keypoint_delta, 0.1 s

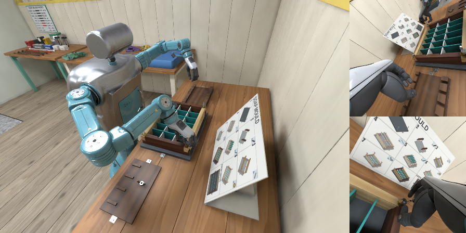R 14 567 498, 0 100 0, 80 0 -60, 15, tips 17 25 107, 17 68 107, 6 43 75. L 82 490 1008, 0 100 0, -55 0 84, 18, tips 15 -30 124, 21 -63 126, 4 -63 125. Base. Camera 660, -4 63 78, 100 7 0

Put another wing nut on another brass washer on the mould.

R483467488493500498507500503t500500500i500500500m499500500 L500500500497499504502499496t500500500i500499500 B500500500
